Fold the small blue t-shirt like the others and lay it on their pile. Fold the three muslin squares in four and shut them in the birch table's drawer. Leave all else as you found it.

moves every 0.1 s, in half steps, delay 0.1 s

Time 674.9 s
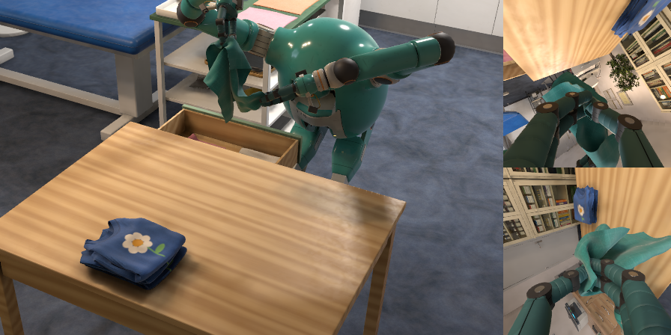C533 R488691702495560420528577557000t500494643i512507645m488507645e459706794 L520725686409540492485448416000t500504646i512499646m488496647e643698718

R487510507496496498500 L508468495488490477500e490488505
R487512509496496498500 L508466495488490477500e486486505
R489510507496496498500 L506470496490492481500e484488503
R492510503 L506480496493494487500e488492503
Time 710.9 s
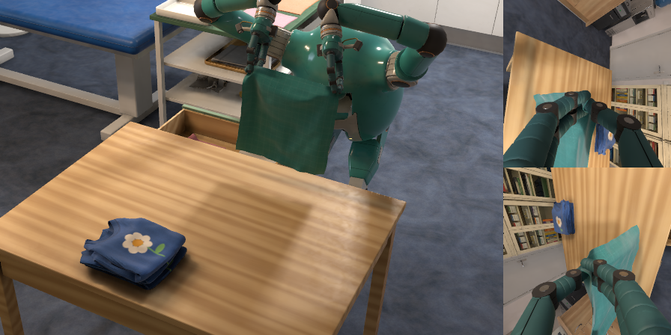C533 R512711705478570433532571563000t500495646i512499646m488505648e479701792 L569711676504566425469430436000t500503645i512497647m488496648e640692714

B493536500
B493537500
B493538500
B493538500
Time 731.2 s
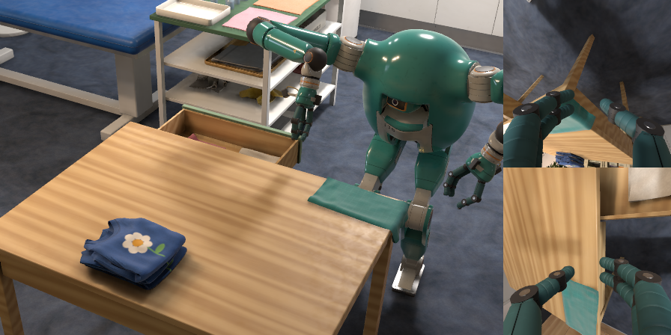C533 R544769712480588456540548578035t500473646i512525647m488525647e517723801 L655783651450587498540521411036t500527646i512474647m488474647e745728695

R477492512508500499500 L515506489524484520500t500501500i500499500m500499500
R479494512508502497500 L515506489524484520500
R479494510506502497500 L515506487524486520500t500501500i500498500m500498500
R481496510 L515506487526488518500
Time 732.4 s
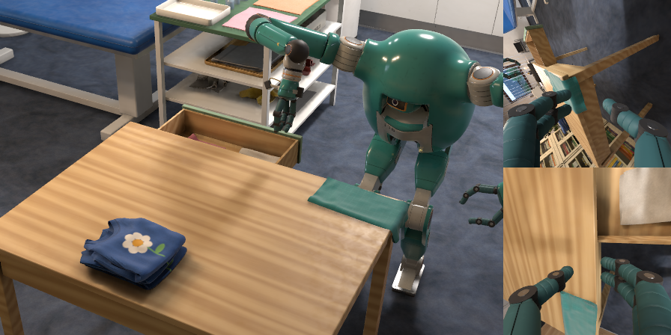C533 R531766719481591462541542581038t500472646i512527647m488527647e516723810 L664788643418552523537580452044t500531646i512470646m488470647e745738693

R485496507m500501500 L515520487528492518500t500502500i500498500m500498500
R485498507 L515522487528490518500e485526485
R485498509 L515522487528490518500i500498500m500498500
R487500509 L515522485526492518500
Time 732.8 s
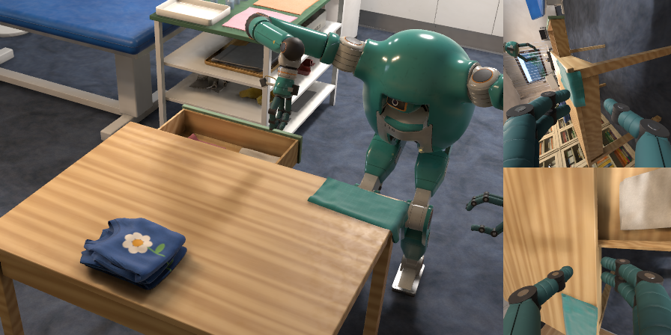C533 R528765721481591462541542581038t500472646i512527647m488527647e516724813 L667792640410534526527592472047t500533646i512468646m488469647e742744690

R489500507t500499500i500501500 L515524487526492518500t500501500
R491500507 L511520489521492514500
R492498505 L507514493517494511500
L504506498
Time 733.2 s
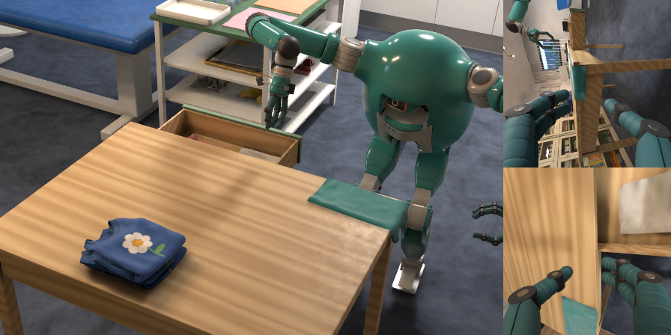C533 R526765722481591462541542581040t500471646i512528647m488527647e516724815 L670796637405519525517598489049t500534646i512468646m488467647e739752688

R498500500
hold
hold
B501498500
B502494500
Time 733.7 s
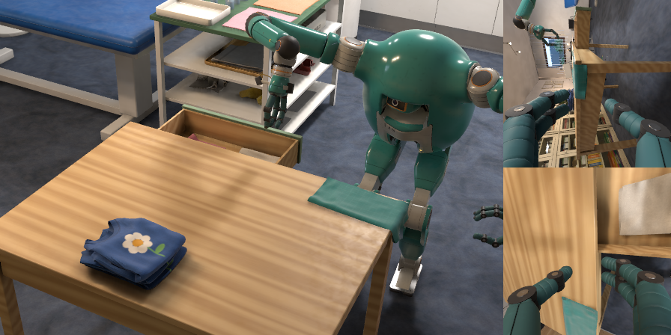C533 R525765723481591462541542581040t500471646i512528647m488527647e516724815 L670797637405517525515598492049t500534646i512468646m488467647e738753688

B505487500
L498500500 B507480500
B510475500
B511471500
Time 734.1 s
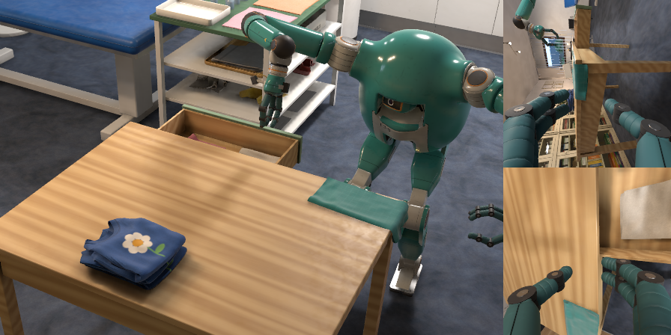C533 R520765723481591463541542581040t500471646i512528647m488527647e511724815 L665797638405517525515598492049t500534646i512467646m488467647e733753688

B513467500
B513466500
B513465500
B513467499
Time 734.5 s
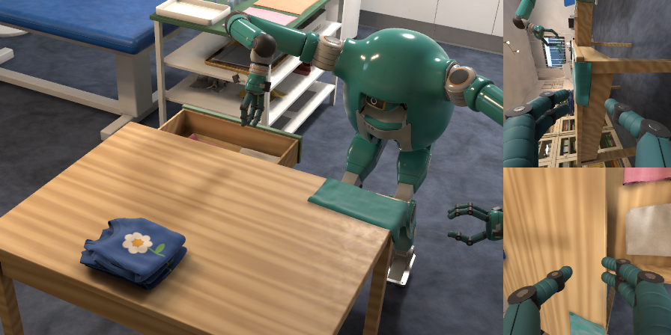C533 R503765725481591463541542581040t500471646i512528647m488527647e492724817 L648797639405517525516598492049t500534646i512468646m488467647e715753690

B512469499
B510473500
B508478500
B506484500
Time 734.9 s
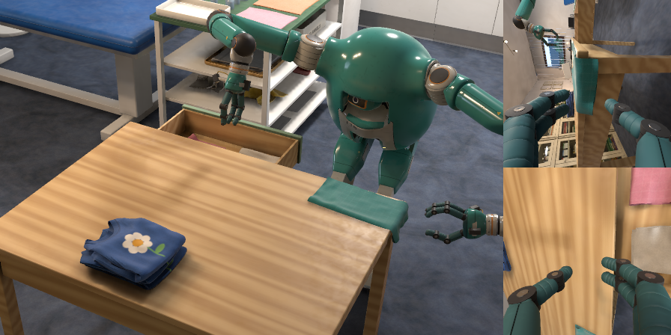C533 R489765726481591463541542581040t500471646i512528647m488527647e479724819 L634797641405517525516598492049t500534646i512467646m488467647e702753691

B504490500
hold
hold
hold
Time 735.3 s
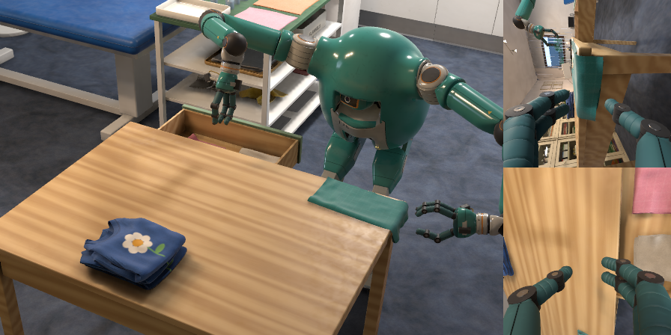C533 R485765727481591462541542581040t500471646i512528647m488527647e477724819 L631797641405517525516598492049t500534646i512467646m488467647e699753692

hold
hold
L492502497t500502500i500498500m500498500
L481506494t500504500i500496500m500496500
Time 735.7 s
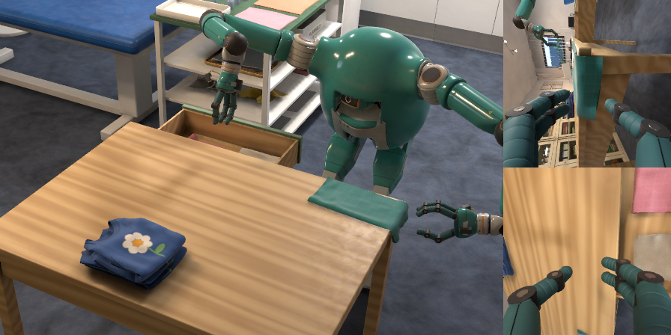C533 R486765727481591462541542581040t500471646i512528647m488527647e477724819 L631797641405517525516598492049t500534646i512467646m488467647e699753691

L471508492
L465510495t500503500i500496500m500497500
L466508501t500503500m500497500
L468504507m500498500
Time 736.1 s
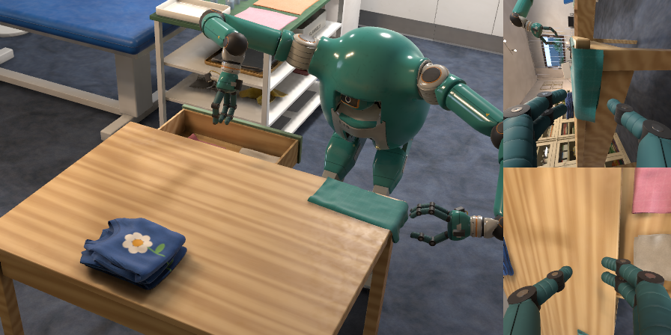C533 R486765727481591463541542581040t500471646i512528647m488527647e477724819 L625798640405517526516598492057t500537646i512464646m488464646e696755690

L469502515
L467500517500498500500
L469500515
L473500512t500499500i500501500m500501500
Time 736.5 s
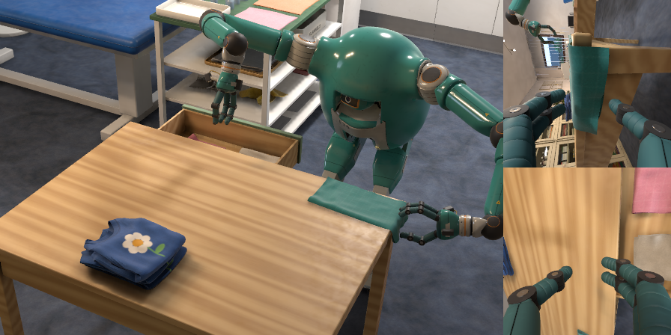C533 R486765727481591463541542581040t500471646i512528647m488527647e477724819 L617799643405517525515598492060t500539646i512462646m488462646e696754690

L483500509t500495499i500503500m500503500
L492498505t500496500
L498492502t500496500i500503500m500503500
L500488500t500491498i500507499m500507499
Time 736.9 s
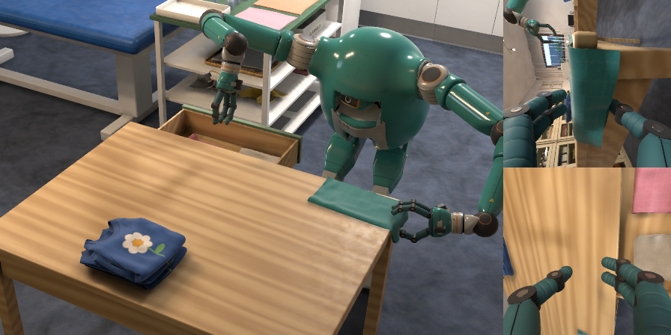C533 R486765727481591463541542581040t500471646i512528647m488527647e477724819 L614799644405517525516598492054t500536645i512465646m488464647e696753690

L502486500t500498500i500501500m500501500
L502488500t500493499i500506500m500506500
Lt500503501i500500501m500500501
hold
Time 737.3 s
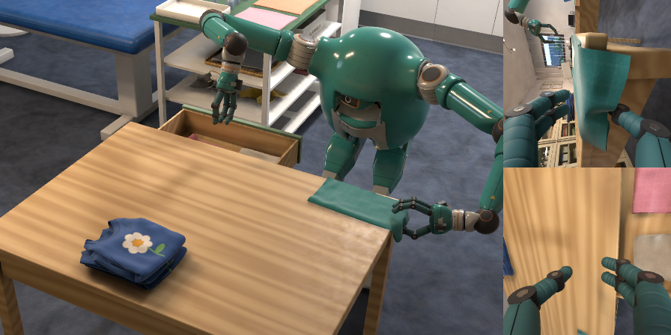C533 R486765727481591462541542581040t500471646i512528647m488527647e477724819 L615796644405517525516598492043t500529645i512469646m488469646e697752690

hold
Li500499500m500499500
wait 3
L504500498t500499500i500501500m500501500
L508498495t500497500i500503500m500503500
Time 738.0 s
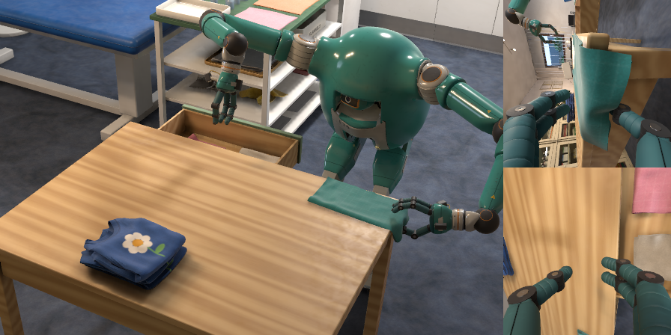C533 R486765727481591463541542581040t500471646i512528647m488527647e477724819 L615796644405517525516598492048t500533646i512468647m488468647e697752690

L512496495t500495499i500504499m500504499
L513494493t500497500i500503500m500504500
L513494493t500498500i500502500m500502500
L510492495t500493499i500506499m500506499
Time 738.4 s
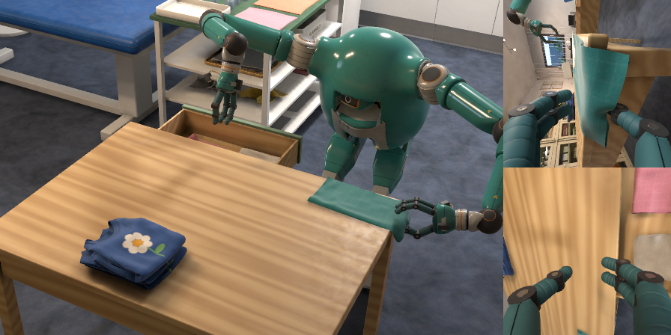C533 R486765727481591462541542581040t500471646i512528647m488527647e477724819 L617795643405517525516598492041t500529645i512471646m488471646e697752690

L508492495t500495500i500505500m500505500
L508492495t500496500i500504500m500505500
L508492495t500497501i500504501m500504501
L508492495t500496500i500504500m500505500
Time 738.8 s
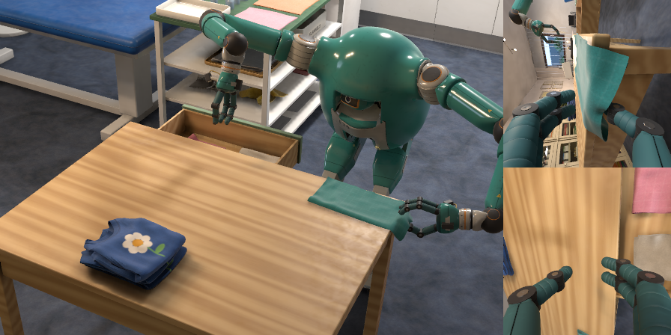C533 R486765727481591462541542581040t500471646i512528647m488527647e477724819 L619794642405517525516598492030t500524645i512477646m488477646e698751691

Lt500496500i500505500m500505500
L504498500t500499500i500501500m500502500
L502498500t500493498i500505498m500505498
Lt500498499i500502499m500502499
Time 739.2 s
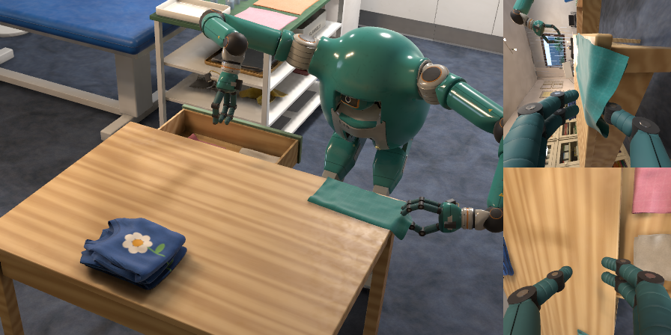C533 R486765727481591463541542581040t500471646i512528647m488527647e477724819 L620793642405517525516598492023t500520645i512481647m488482647e698751691

Lt500493497i500506498m500506498
Lt500500501i500499501m500500501
Lt500495499i500503499m500504499
Lt500503502i500499501m500497501
Li500499501
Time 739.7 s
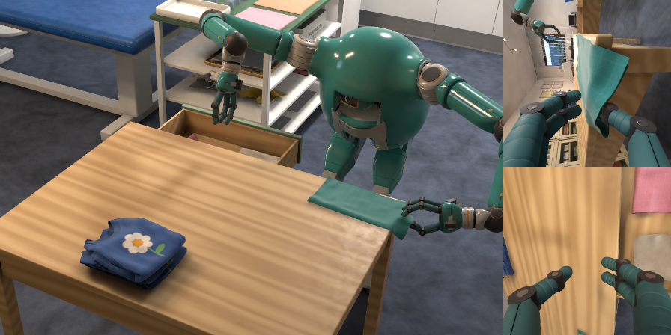C533 R486765727481591463541542581040t500471646i512528647m488527647e477724819 L620792642405517525516598492012t500514644i512485645m488486645e698751691

Lm500497501
hold
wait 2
L502498498t500499500i500501500m500501500
L504498498502502500500t500498500
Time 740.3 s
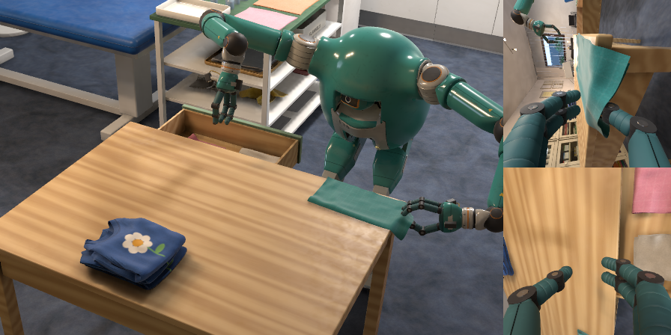C533 R486765727481591463541542581040t500471646i512528647m488527647e477724819 L620792642405517525516598492018t500518645i512483646m488483646e698751691

L506498497t500494498i500505499m500504499
L504498498t500495500i500504500m500504500
L504500498i500504501
Lt500497501i500504501m500503501
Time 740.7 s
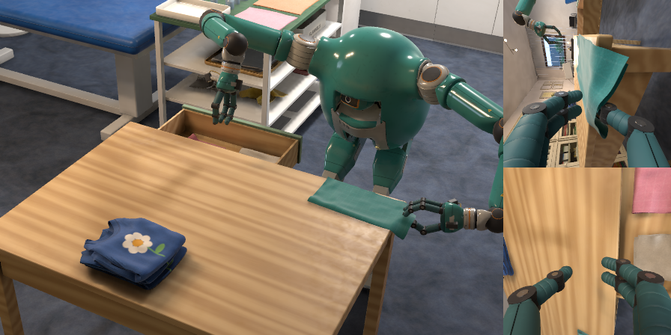C533 R486765727481591463541542581040t500471646i512528647m488527647e477724819 L621792641405517526516599493009t500513645i512487646m488487646e697751690

Lt500496500i500505500m500504500
Lt500496500i500506499m500505500
Lt500496500i500506500m500505500
Lt500496500i500505500m500505500
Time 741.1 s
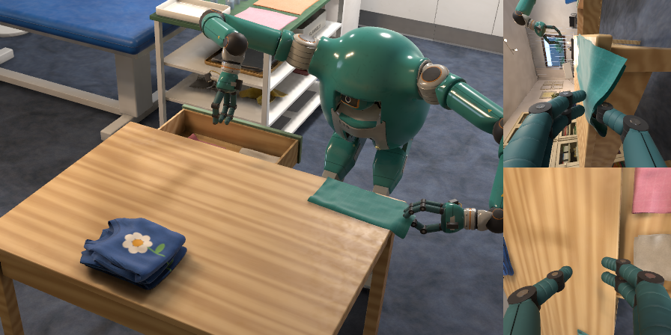C533 R486765727481591463541542581040t500471646i512528647m488527647e477724819 L621792641405517526516599493000t500509645i512492646m488491646e697751690

Lt500495500i500505500m500505500
Lt500495500i500506500m500505500
Lt500498499i500506499m500506499
Lt500494497i500506497m500505498
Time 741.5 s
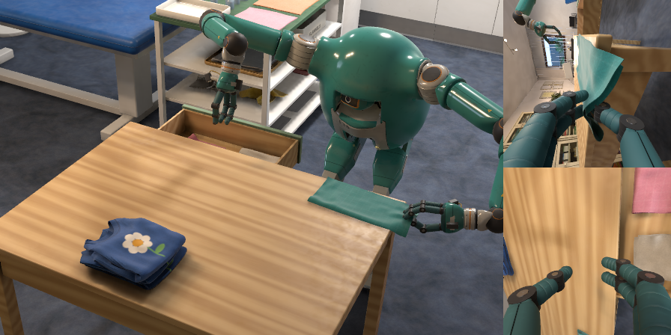C533 R486765727481591463541542581040t500471646i512528647m488527647e477724819 L621792641405517526516599493000t500508647i512494649m488494648e697751690

Lt500487494i500511495m500509496
Lt500481491i500514493m500512494
Lt500481491i500515493m500513494
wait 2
L500496500498500498500
L498490500496498494500
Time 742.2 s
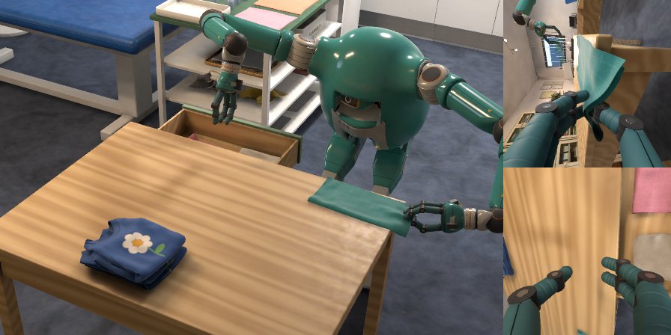C533 R486765727481591463541542581040t500471646i512528647m488527647e477724819 L621792641405517526516598493000t500507646i512495648m488496647e698751691

L494482503493498487500
L490476505488500481500
L481474510486500477500
L473472516486500473500
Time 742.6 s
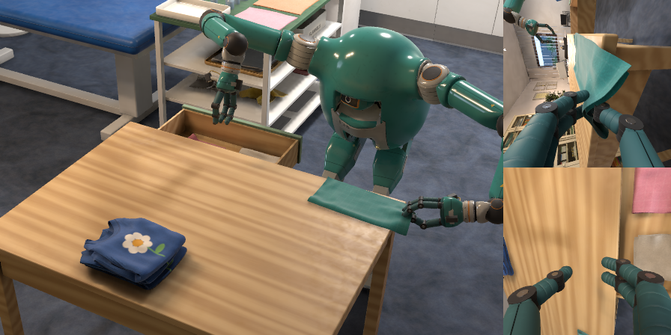C533 R486765727481591463541542581040t500471646i512528647m488527647e477724819 L619788642407529524526596486000t500507646i512495648m488496647e701743693

L471472518485500471500
L473472516485500471500e505456510
L473474516485502471500e499456508
L475472514485502471500
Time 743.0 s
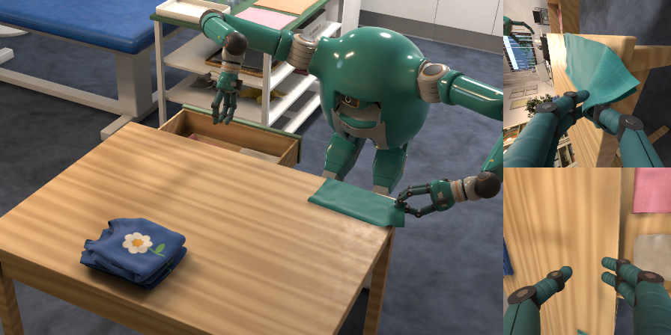C533 R486765727481591462541542581040t500471646i512528647m488527647e477724819 L614783645415550519545586477000t500507646i512495648m488496647e702734695

L477474514485502471500
L477474512485500471500
L477476514485502471500
L477476514486502473500
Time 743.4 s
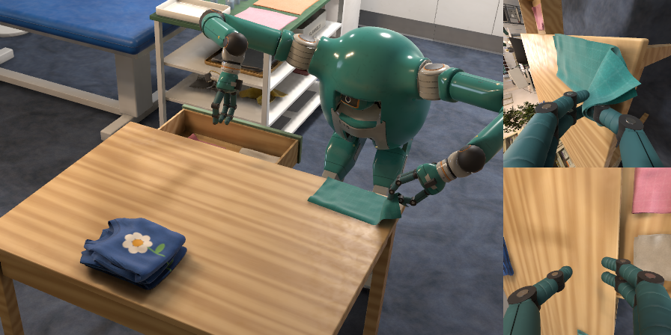C533 R486765727481591463541542581040t500471646i512528647m488527647e477724819 L609778648428568513562571468000t500507646i512495648m488496647e700727695

L477478514485502471500
L477478512485502471500
L475478512484502471500
L477480514484500473500
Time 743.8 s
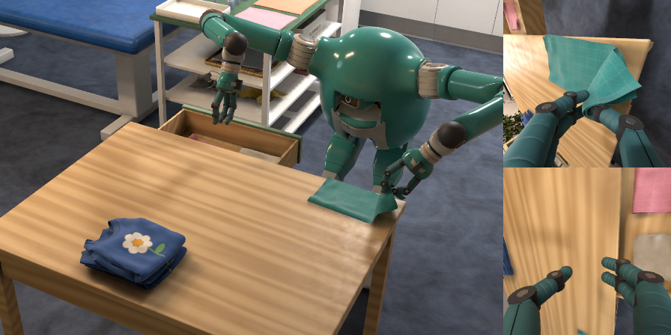C533 R486765727481591463541542581040t500471646i512528647m488527647e477724819 L604773650444583506575553460000t500507646i512495648m488496647e694722693

L477480514486500473500
L477478514485502471500
L475478514484502471500
L475480514484500471500
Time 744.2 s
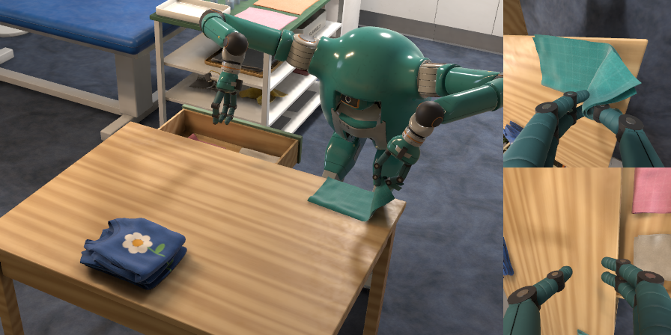C533 R486765727481591463541542581040t500471646i512528647m488527647e477724819 L600769653463593496583531454000t500506646i512495648m488496647e685715692

L475484516485500471500e444462499
L473488516485502471500e440462501
L473492516484502473500
L473496516484500473500
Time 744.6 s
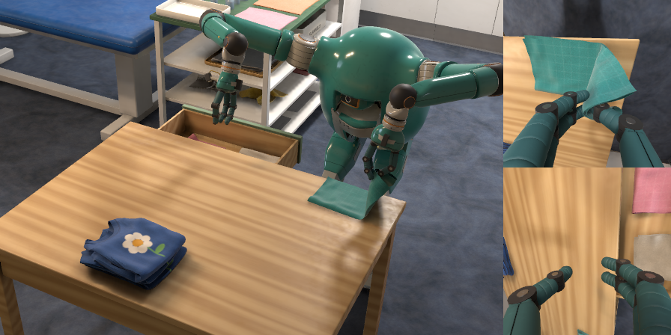C533 R486765727481591463541542581040t500471646i512528647m488527647e477724819 L595766656483597485587508452000t500506646i512495648m488495647e673708692

L471502516484500471500
L467510519484502471500
L466514521484502471500
L466518521486502473500
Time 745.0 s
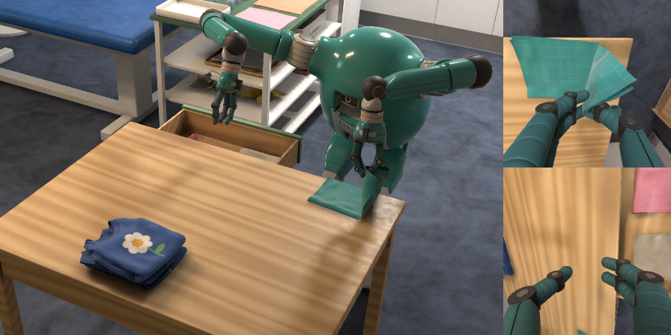C533 R486765727481591463541542581040t500471646i512528647m488527647e477724819 L589767660503596474586484451000t500506646i512495648m488495647e657704693

L466520521486502473500
L466524521484502473500
L464526521484502473500
L464528521484502473500
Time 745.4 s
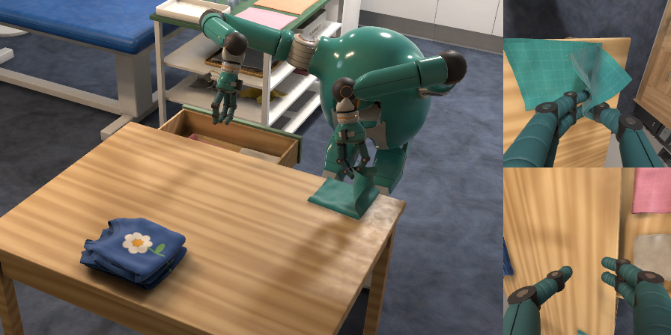C533 R486765727481591463541542581040t500471646i512528647m488527647e477724819 L582771664522590463580462453000t500506646i512495648m488495647e639703695

L466532521484502471500
L466534521484502473500e410518532
L467532519486502477500
L471528516488502481500
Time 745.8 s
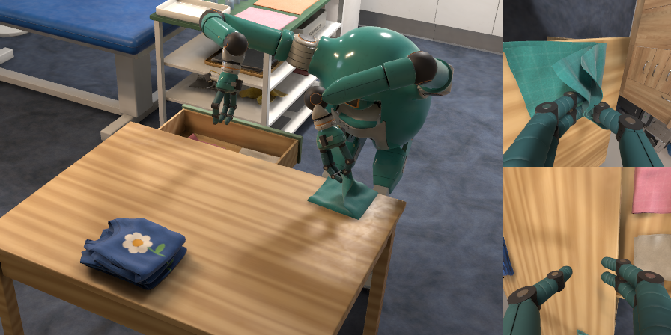C533 R486765727481591463541542581040t500471646i512528647m488527647e477724819 L574778668539579453569441458000t500506646i512495648m488495647e620708701

L475528514489500485500
L479528512491500487500
L483522509493500489500
L489514507495500492500
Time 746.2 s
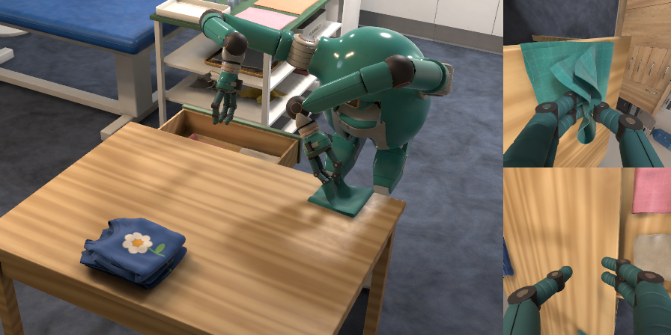C533 R486765727481591463541542581040t500471646i512528647m488527647e477724819 L569783671547570447562431463000t500506646i512495648m488495647e609714706

L494506504498500496500
hold
hold
hold
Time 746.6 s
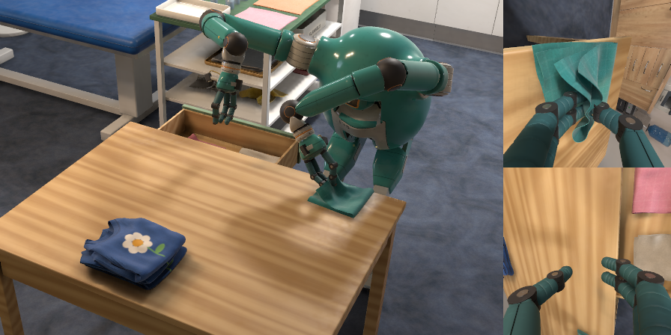C533 R486765727481591462541542581040t500471646i512528647m488527647e477724819 L568785671549568446560428464000t500506646i512495648m488495647e608715706

L498502500498500498500
L494504503497500494500
L492508505495500492500
L490508505493500491500
L490510505493500491500
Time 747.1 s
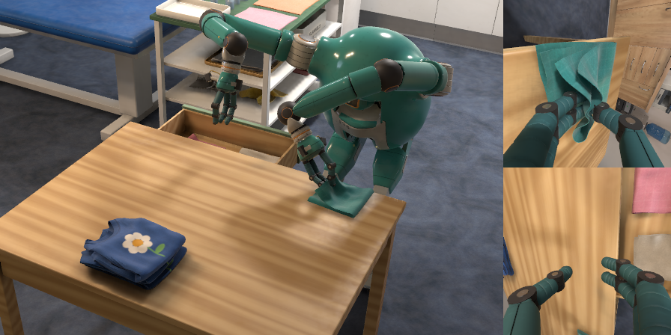C533 R486765727481591463541542581040t500471646i512528647m488527647e477724819 L567786672552565444557425466000t500506646i512495648m488495647e604718709

L491510507493502489500
L493512507493502489500
L492512505493502489500
L494510504493502491500
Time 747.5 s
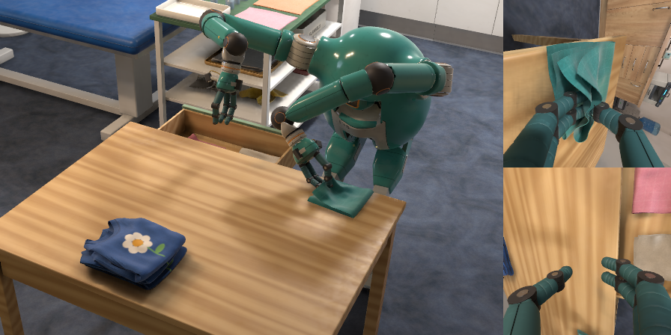C533 R486765727481591463541542581040t500471646i512528647m488527647e477724819 L565788673557557441550419469000t500506646i512495648m488495647e599722712

L496508504495502492500
hold
hold
hold
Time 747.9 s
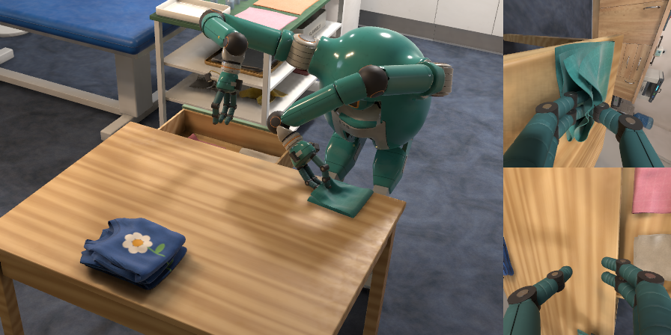C533 R486765727481591462541542581040t500471646i512528647m488527647e477724819 L565789674559553439546416471000t500506646i512496648m488495647e597724713

L500498500t500485492i500513493m500512494
L502496498t500491496i500507496m500506497
L504494498t500504499i500495498m500495499
L506492496t500502499i500498498m500498499
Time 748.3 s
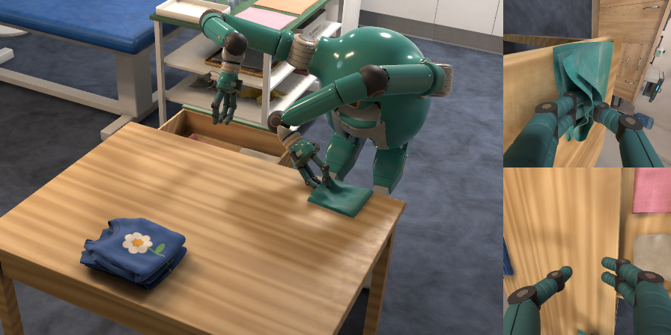C533 R486765727481591463541542581040t500471646i512528647m488527647e477724819 L565788673558553439546416471000t500507646i512494647m488494647e597723713

L504492498t500511499i500490499m500489499
L502492498t500505500i500495500m500495500
L498494500t500511500i500489500m500489500
L496496502t500504500i500495500m500495500
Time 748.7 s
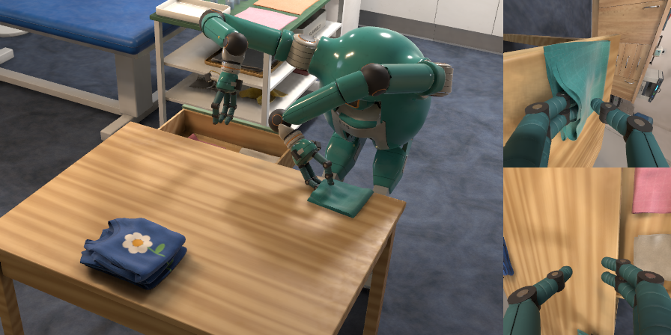C533 R486765727481591462541542581040t500471646i512528647m488527647e477724819 L566786673558553439546416471012t500515645i512486646m488486646e598722713

L487498507t500506500i500494500m500494500
L475498512t500504500i500495500m500496500
L467498517i500495500
L465498519t500502500i500495501m500498500
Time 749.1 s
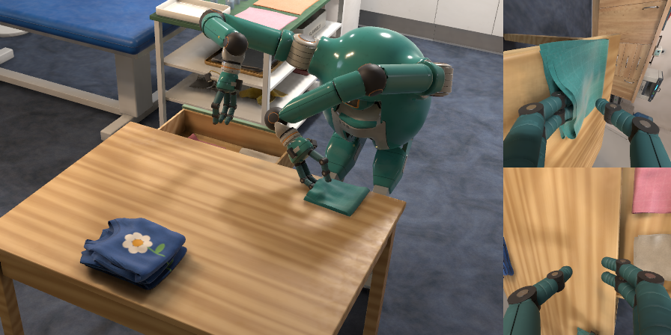C533 R486765727481591463541542581040t500471646i512528647m488527647e477724819 L562786675559553439546416471023t500521645i512482646m488480646e596724715

L469496517502498504500i500495501
L475488514505496510500t500502500i500495501m500498500
L483466513509494517500
L489446513514492525500i500499500m500498500
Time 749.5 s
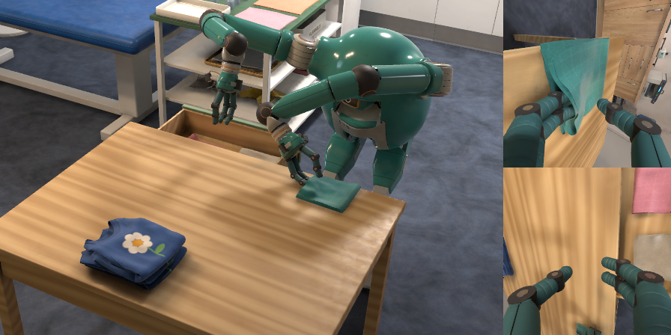C533 R486765727481591463541542581040t500471646i512528647m488527647e477724819 L555783679556560443553421469029t500523645i512476647m488478646e593724718

L497440510516492527500
L503444510516498523500t500501500
L513454507515512515500
L523462506515524509500
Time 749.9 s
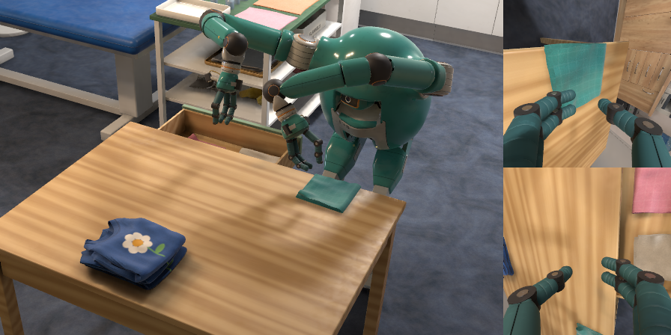C533 R486765727481591462541542581040t500471646i512528647m488527647e477724819 L555772681547573450565433462031t500524645i512476647m488477646e599715715

L534466503514530505500
L544468498516530505500t500501500m500499500
L554470495516530505500
L560472495514532505500i500499500
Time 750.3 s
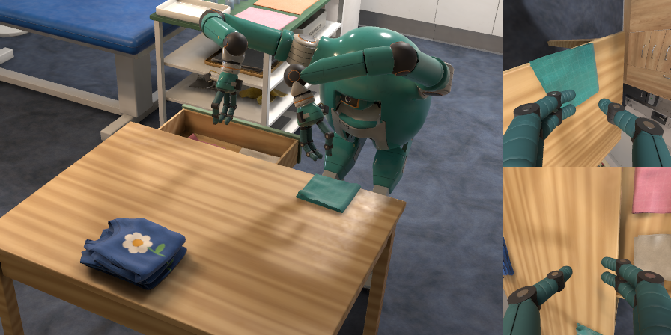C533 R486765727481591462541542581040t500471646i512528647m488527647e477724819 L564765681530581450555442440032t500525645i512476647m488476646e619701706

L562476493514532505500e601480459
L563480489514530505500t500501500m500499500e603496457
L565484486516530503500e605508459
L565486486514530503500e603520461
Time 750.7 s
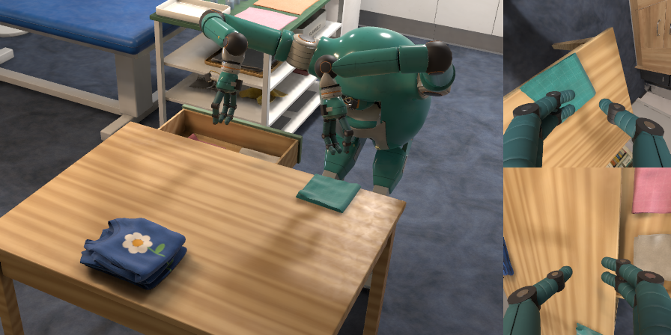C533 R486765727481591462541542581040t500471646i512528647m488527647e477724819 L578760679516587454540452422034t500526645i512475647m488476646e642699698

L563492487512530503500e598522470
L559496487510532501500e593520480
L557500487506534499500e585528483
L557500485502534498500e583532487
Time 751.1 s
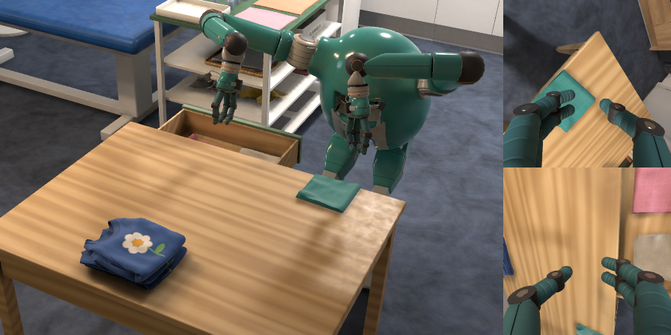C533 R486765727481591462541542581040t500471646i512528647m488527647e477724819 L590759677504590458521458412034t500526645i512475647m488475646e662704692

L559500483500534496500
L559500483500534496500t500501500i500499500m500499500
L561500483500534498500
L561500481500534498500
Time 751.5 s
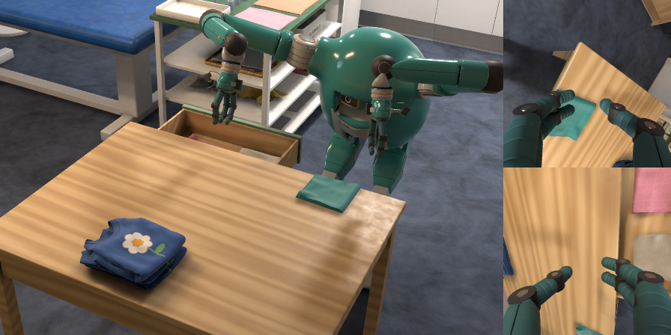C533 R486765727481591462541542581040t500471646i512528647m488527647e477724819 L603759673494590457497457410035t500527645i512475647m488475646e681710693

L562500479500534496500
L562500479500534496500
L564500476500534498500
L562500477500534498500
